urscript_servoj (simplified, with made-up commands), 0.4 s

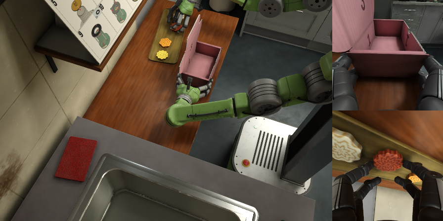R joints 4 28 20 51 47 -91 -106, 713 -156 851, 39 31 -87, -62 78 0, 55, tips 19 -34 147, 18 37 147, -18 22 145, -18 -22 145. L joints 21 6 44 23 113 -130 24, 507 122 848, 1 -95 -31, -100 -1 0, 114, tips 18 66 147, 18 -65 147, -18 -65 148, -18 64 148. Torso joints 710. Base. Camera 342 874 1831, 19 -49 -85, -93 -37 0
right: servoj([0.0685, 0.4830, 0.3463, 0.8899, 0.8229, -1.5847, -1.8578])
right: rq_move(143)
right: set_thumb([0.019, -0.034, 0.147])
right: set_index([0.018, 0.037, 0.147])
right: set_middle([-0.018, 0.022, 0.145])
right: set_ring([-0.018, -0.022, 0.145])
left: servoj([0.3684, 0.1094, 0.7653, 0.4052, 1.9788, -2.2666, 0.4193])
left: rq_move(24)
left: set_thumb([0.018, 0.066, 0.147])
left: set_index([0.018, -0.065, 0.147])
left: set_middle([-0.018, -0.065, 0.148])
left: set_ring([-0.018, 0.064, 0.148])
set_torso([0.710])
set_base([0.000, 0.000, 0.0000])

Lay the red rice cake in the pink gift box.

right: servoj([0.0888, 0.3948, 0.4489, 0.9993, 0.8845, -1.7451, -1.7579])
right: rq_move(173)
right: set_thumb([0.019, -0.027, 0.145])
right: set_index([0.018, 0.026, 0.145])
right: set_middle([-0.018, 0.022, 0.144])
right: set_ring([-0.018, -0.022, 0.144])
left: servoj([0.3682, 0.1012, 0.7810, 0.4007, 1.9789, -2.2676, 0.4229])
left: rq_move(54)
left: set_thumb([0.018, 0.041, 0.151])
left: set_index([0.018, -0.023, 0.149])
left: set_middle([-0.018, -0.025, 0.149])
left: set_ring([-0.018, 0.023, 0.149])
set_torso([0.709])
set_base([0.000, 0.000, 0.0001])
